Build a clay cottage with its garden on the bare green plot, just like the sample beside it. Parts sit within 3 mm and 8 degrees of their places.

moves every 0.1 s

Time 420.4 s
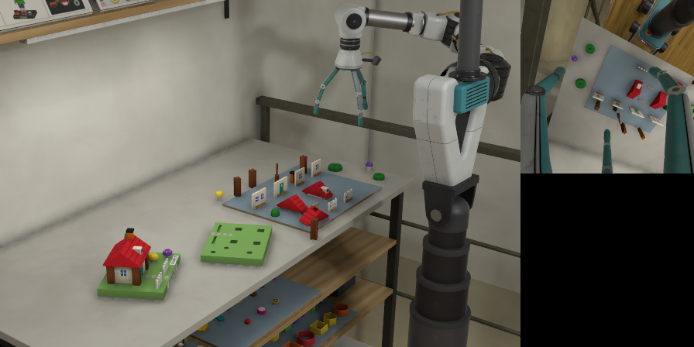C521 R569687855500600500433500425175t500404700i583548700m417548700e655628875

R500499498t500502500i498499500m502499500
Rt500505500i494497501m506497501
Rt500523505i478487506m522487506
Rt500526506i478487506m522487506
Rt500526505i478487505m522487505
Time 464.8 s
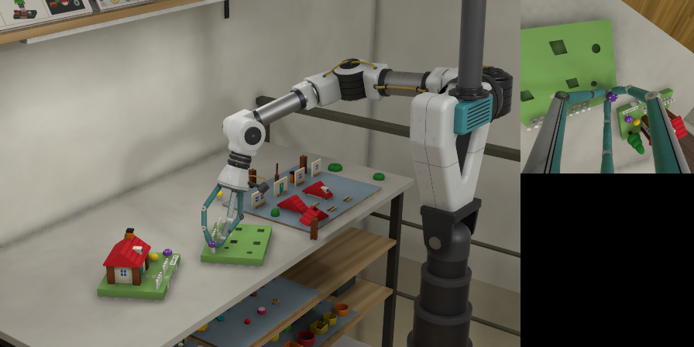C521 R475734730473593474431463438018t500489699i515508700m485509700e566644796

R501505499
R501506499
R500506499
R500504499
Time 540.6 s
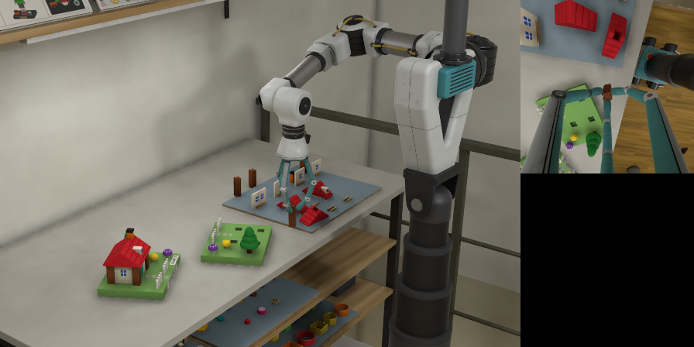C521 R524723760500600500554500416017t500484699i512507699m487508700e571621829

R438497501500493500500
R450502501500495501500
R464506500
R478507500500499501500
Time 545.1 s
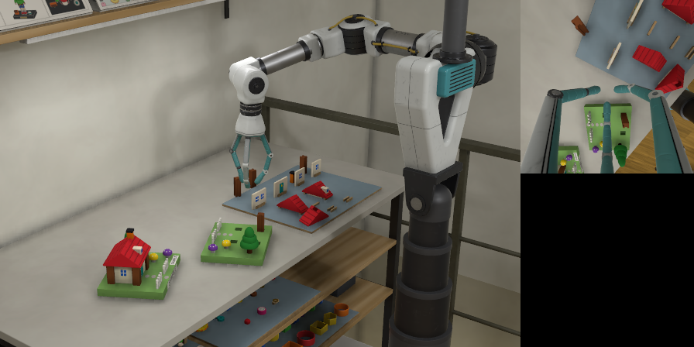C521 R494716793498600502578503438031t500478700i519511699m481511700e572620830

R481501573499479499500
R480505572499481499500
R482509567500484499500
R484513558500488499500
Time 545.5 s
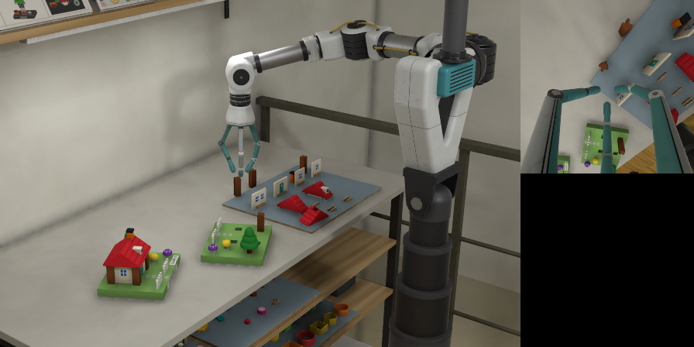C521 R488718817500600500590500456031t500478700i519511699m481511700e574625832

R488517544501492500500
R492518529
R496516515501498501500
R498509506
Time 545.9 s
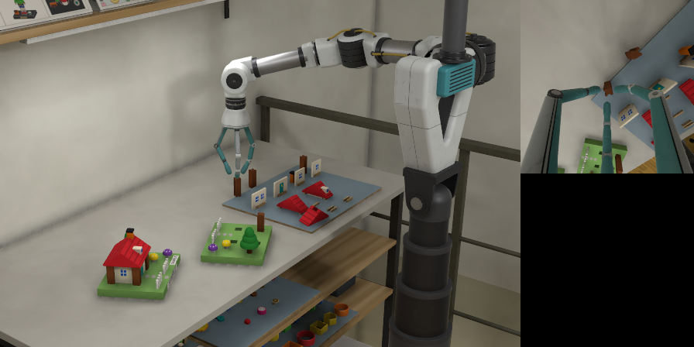C521 R485724828500600499592500461031t500478700i519511699m481511700e572630830

hold
hold
hold
R501504498500499500500
R501508498500498500500
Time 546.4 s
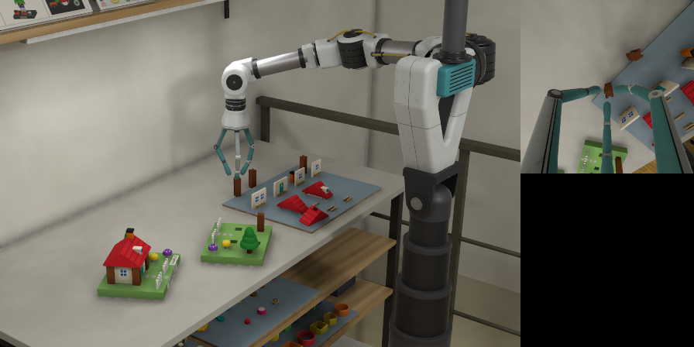C521 R485725828500600500592500461031t500478700i519511699m481511700e572631830

R501512498
R500510499
R500506499
hold
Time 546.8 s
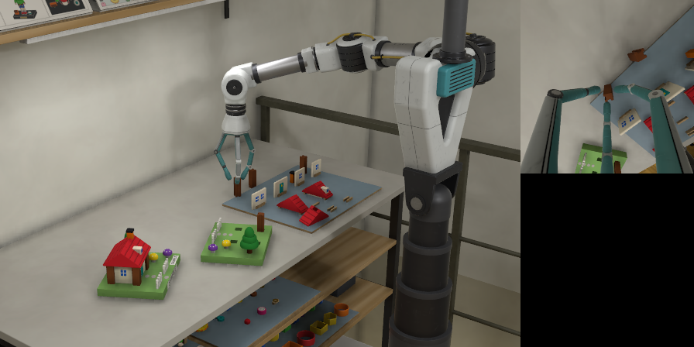C521 R485729828500600500593500463031t500478700i519511699m481511700e572633829

R501500498
hold
hold
hold
Rt500505500i496498500m505498500
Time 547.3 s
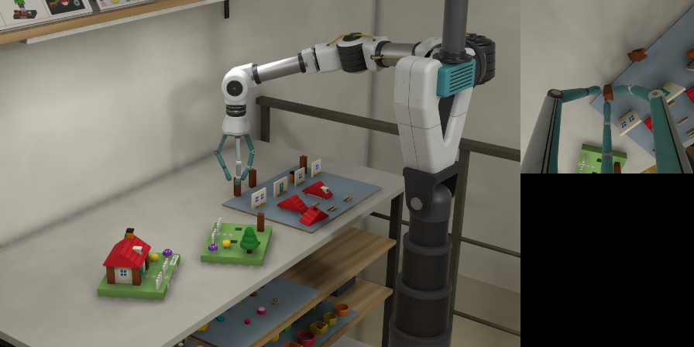C521 R485729828500600500593500463031t500478700i519511699m481511700e572633829

hold
Rt500505500i496498500m504498500
Rt500505500i496498500m504497500
Rt500505500i496498500m504497500
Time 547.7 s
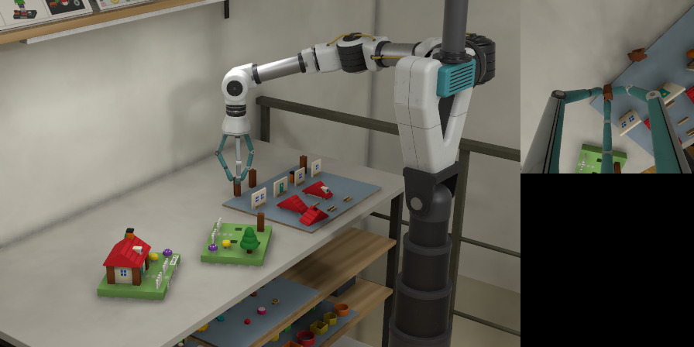C521 R485729828500600500593500463020t500484700i515508699m486508700e572633829

Rt500505500i496498500m504497500
Rt500503498i496498498m504497498
Rt500504498i495497498m506496497
R500495496
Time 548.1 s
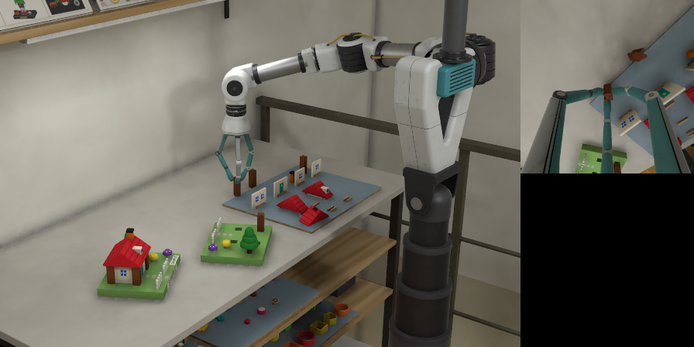C521 R485729828500600500593500463018t500485699i514508699m487508700e572633829

R500487492500499500500
R501480479500495500500m505497498
R501478461500489500500
R502481442500480500500
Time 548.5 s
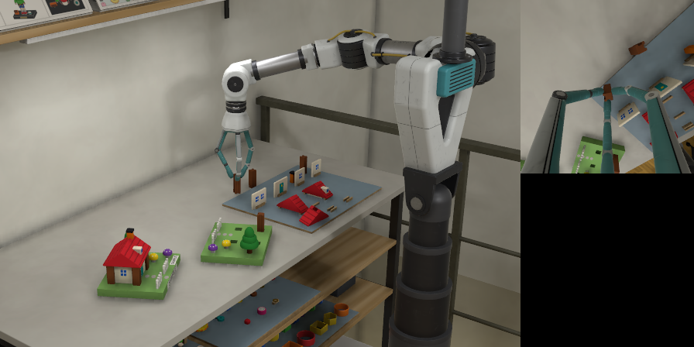C521 R485725822499600500595500467017t500485699i514508699m487508699e572630830

R502487429500470500500
R503491423500460499500
R503494420500454499500
R503497420500453500500
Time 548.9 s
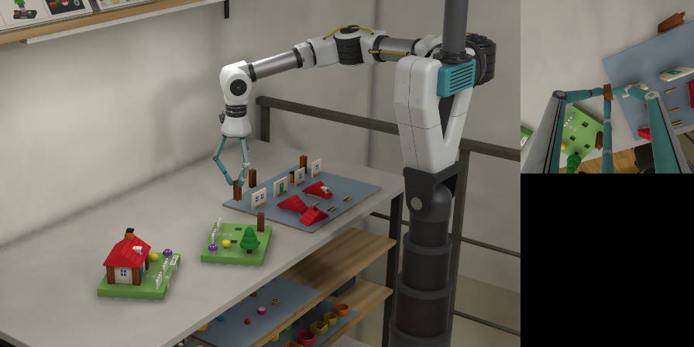C521 R486721798500600500600500508017t500485699i514508699m487508699e568627826

R502499420500455500500
R502501425499462500500
R502503433499472500500e478501474
R502505447499482500500e484502479
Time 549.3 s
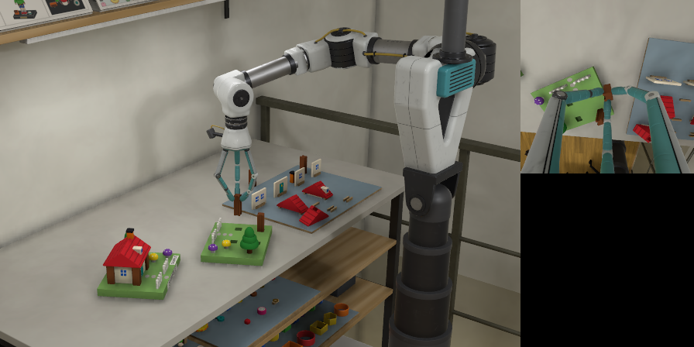C521 R487722772500600500585500553017t500485699i514508699m487508699e561628818

R502508462500490500500
R502507476
R501505487
hold
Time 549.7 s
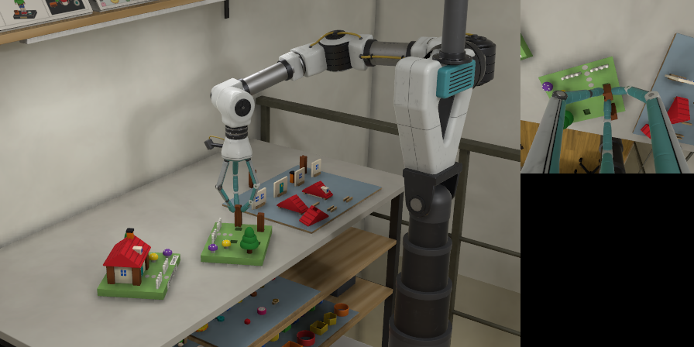C521 R487724762500600500580500560017t500485699i514508699m487508699e557628813

R500500498
hold
hold
Ri496496498m504496498
R500499499500499500500
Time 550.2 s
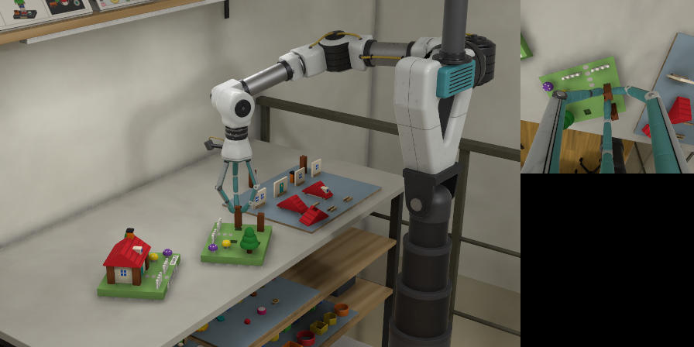C521 R487724762500600500580500560017t500485699i514508699m487508699e557628813

R501500498501496501500
R501501497502494501500
R501502497502494501500
R500503497
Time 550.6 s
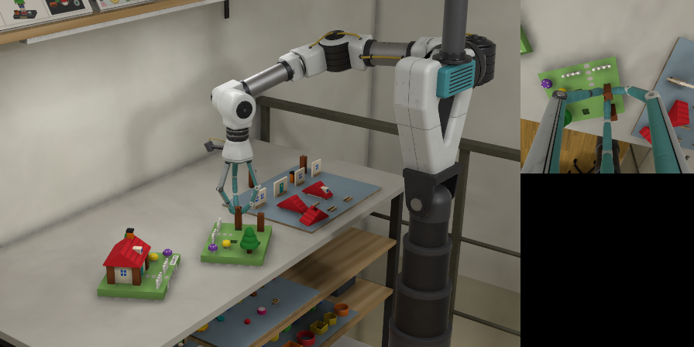C521 R487725762499600501576500564017t500485699i514507699m487508699e557628812

R500503498
R501503499
R501503499
R501505499
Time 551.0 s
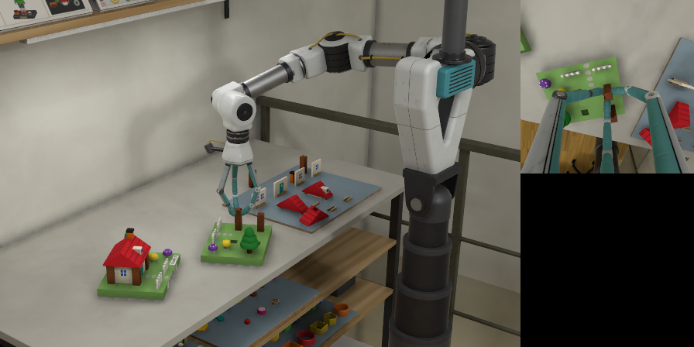C521 R487726762499600501576500565017t500485699i514507699m487508699e557629812

R500506499i495498499m504496499
R500507499
R500505499
hold
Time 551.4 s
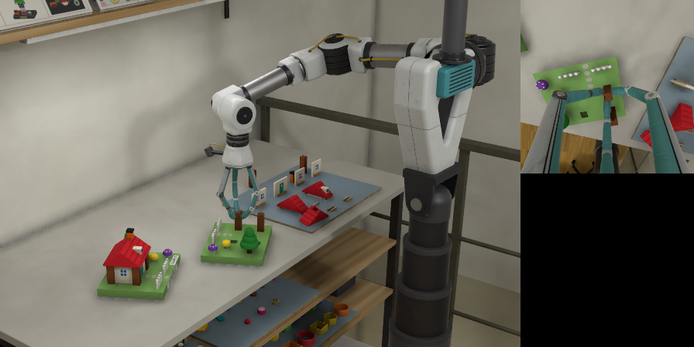C521 R487729762499600501576500565018t500485699i513508699m486507699e557630812

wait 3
Rt500502499i498498499m503498499
Rt500501500i499500500m501500500
Rt500499500i501501500m499500500
Rt500498500i501501500m498501500
Rt500498500i502501500m498501500
Rt500497500i503501500m497502500
Rt500495500i504502500m496503500
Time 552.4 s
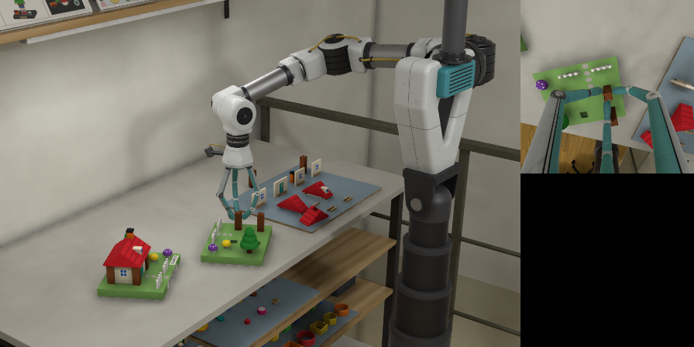C521 R487729762499600501576500565023t500482699i516510699m484509700e557630812

hold
Ri502501500
Rt500499500
R500495499i501500500
R500486499
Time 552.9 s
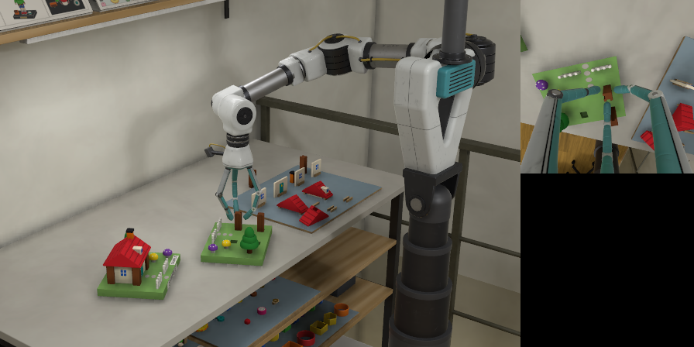C521 R487729762499600501576500565031t500478699i519511700m481511700e557630812

R503476506
R510469520500501500500
R518471538500503500500
R525480554500505500500
